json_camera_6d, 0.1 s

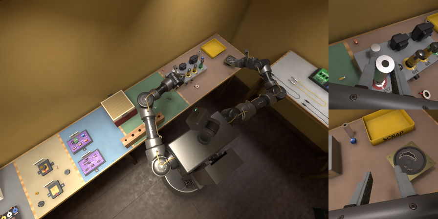R 597 -418 1453, -37 -34 87, 88 -42 21, 41. L 98 -288 1340, 3 -47 88, 100 5 -1, 27. Base. Camera 1279, 1 -42 -91
{"right": {"position": [0.597, -0.418, 1.453], "rotation": [-0.299, -0.841, -0.451, 0.882, -0.424, 0.207], "gripper": 0.041}, "left": {"position": [0.098, -0.288, 1.340], "rotation": [0.034, -0.880, -0.473, 0.999, 0.046, -0.013], "gripper": 0.027}, "base": [0.000, 0.000, 0.000]}

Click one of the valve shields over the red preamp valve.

{"right": {"position": [0.597, -0.418, 1.452], "rotation": [-0.300, -0.841, -0.451, 0.881, -0.425, 0.207], "gripper": 0.041}, "left": {"position": [0.107, -0.290, 1.352], "rotation": [0.035, -0.876, -0.481, 0.998, 0.053, -0.024], "gripper": 0.000}, "base": [0.000, 0.000, 0.000]}
